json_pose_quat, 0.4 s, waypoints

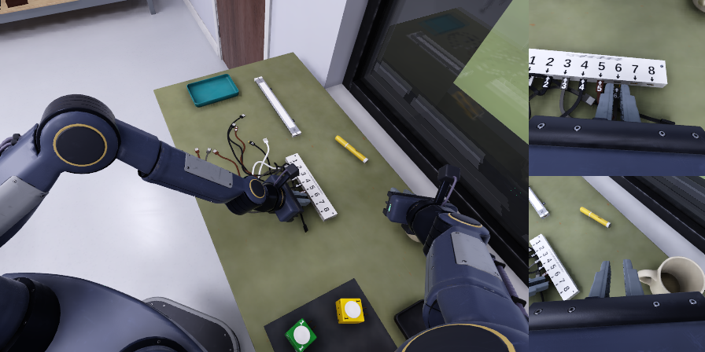R 559 -489 156, 73 13 -67, 18 -98 0, 17. L 547 -289 22, 53 -53 -67, -71 -71 0, 9. Camera 164 -292 702, 52 16 -84, 33 -94 3
{"right": {"position": [0.559, -0.489, 0.156], "rotation": [0.036, -0.910, -0.082, -0.406], "gripper": 0.017}, "left": {"position": [0.547, -0.289, 0.022], "rotation": [0.156, 0.843, -0.349, 0.378], "gripper": 0.009}}

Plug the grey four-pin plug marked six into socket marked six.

{"right": {"rotation": [0.035, -0.909, -0.081, -0.406]}, "left": {"position": [0.551, -0.293, 0.022], "rotation": [0.160, 0.840, -0.354, 0.378], "gripper": 0.004}}
